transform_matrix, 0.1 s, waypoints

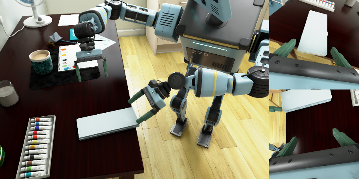R 628 -411 849, 37 38 -85, 72 -70 0, 110. L 681 -164 799, 59 -58 -56, -70 -71 -1, 110. Camera 1242 142 1452, -67 -37 -65, -48 88 0
right matrix: 0.592 0.716 0.371 0.628 0.607 -0.698 0.379 -0.411 0.530 0.001 -0.848 0.849; gripper: 0.110
left matrix: 0.392 -0.703 0.594 0.681 -0.396 -0.711 -0.581 -0.164 0.830 -0.008 -0.557 0.799; gripper: 0.110

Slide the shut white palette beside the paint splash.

right matrix: 0.592 0.716 0.370 0.629 0.608 -0.698 0.379 -0.410 0.529 0.001 -0.848 0.849
left matrix: 0.393 -0.702 0.594 0.688 -0.396 -0.712 -0.580 -0.171 0.830 -0.008 -0.558 0.788
